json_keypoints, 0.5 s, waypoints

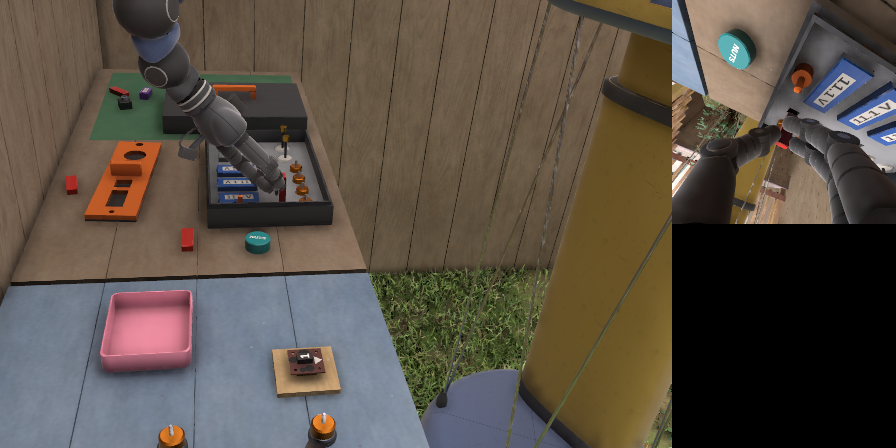R 571 -292 877, -60 22 -77, -3 -97 -25, 5, tips 0 -15 177, 15 7 177, -15 18 178. Base. Camera 1039 614 1412, -48 -71 -52, -85 52 7
{"arm": {"points": [643.1, -318.5, 969.5, 571.2, -279.8, 880.6, 570.3, -304.4, 874.2], "thumb": [0.0, -15.4, 176.7], "index": [15.2, 7.4, 177.0], "middle": [-15.2, 17.6, 178.1]}, "base": [0.0, 0.0, 0.000]}

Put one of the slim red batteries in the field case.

{"arm": {"points": [643.0, -319.7, 961.5, 572.3, -283.3, 871.2, 572.0, -302.6, 865.8], "thumb": [0.0, -12.5, 175.8], "index": [15.2, 8.4, 177.0], "middle": [-15.2, 12.9, 177.1]}}
